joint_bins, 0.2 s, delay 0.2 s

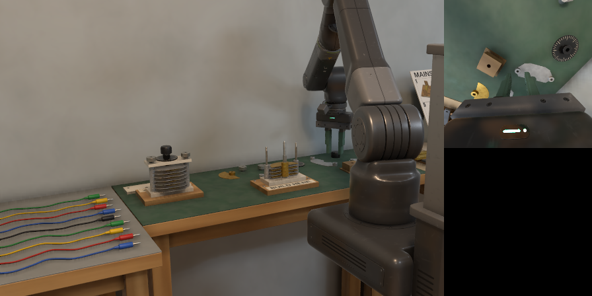R joints 17 51 78 0 51 -142, 570 -229 53, 0 0 -100, 82 57 0, 28. Torso joints 513. Base. Camera -826 749 494, 89 -38 -25, -40 -92 -3

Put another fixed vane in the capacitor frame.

128 135 129 128 120 122 65 128 128 128 128
